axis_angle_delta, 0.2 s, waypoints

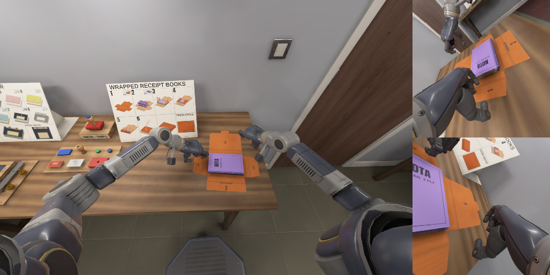R 571 -249 49, 34 -8 -94, 73 65 21, 28, tips 16 17 107, 16 77 107, 6 44 74, -10 40 66, -22 40 59. L 497 14 17, 1 -7 -100, -13 99 -7, 28, tips 16 -17 106, 16 -77 107, 6 -44 74, -10 -40 67, -22 -39 60. Base. Head -4 50. Camera 111 -6 650, 64 -5 -77, -7 -100 0

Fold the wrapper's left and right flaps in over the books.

right position: -4.8 -1.7 0.2; rotation: -0.10 0.78 0.62 16.0; gripper: 2.7; thumb: 0.0 0.0 -0.1; index: 0.0 0.0 0.0; middle: 0.0 0.0 0.0; ring: 0.0 0.0 -0.1; little: 0.0 0.0 0.0
left position: 0.0 0.0 0.0; gripper: 2.8; thumb: 0.0 0.0 0.0; index: 0.0 0.0 0.0; middle: 0.0 0.0 0.0; ring: 0.0 0.0 0.0; little: 0.1 0.0 -0.1
base: 0.1 0.1 0.0
